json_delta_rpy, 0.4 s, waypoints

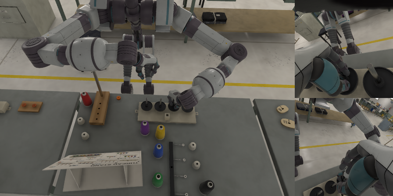R 502 101 1114, -1 0 -100, -64 77 1, 33, tips 21 31 153, 34 85 155, 9 84 155. L 498 284 826, 0 0 -100, 87 50 0, 11, tips 21 -41 153, 33 -71 154, 9 -73 155. Base. Camera 1183 134 1850, -58 -2 -81, -5 100 0

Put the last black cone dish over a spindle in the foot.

{"right": {"position": {"x": -0.5, "y": -0.3, "z": -0.2}, "rotation": {"roll": 0.0, "pitch": -0.3, "yaw": -0.1}, "thumb": {"thumb_x": 0.2, "thumb_y": -0.3, "thumb_z": 0.0}, "index": {"index_x": 0.0, "index_y": -0.8, "index_z": 0.0}, "middle": {"middle_x": 0.0, "middle_y": 0.2, "middle_z": 0.1}}, "left": {"position": {"x": 0.1, "y": 0.0, "z": -5.0}, "rotation": {"roll": 0.0, "pitch": -0.1, "yaw": 0.9}, "grip": 0.00, "thumb": {"thumb_x": 1.2, "thumb_y": -9.5, "thumb_z": -2.6}, "index": {"index_x": -1.1, "index_y": 4.9, "index_z": -1.7}, "middle": {"middle_x": -0.1, "middle_y": 3.2, "middle_z": -1.1}}, "base": {"forward": 0.5, "left": -0.1, "turn_left": 0.0}}
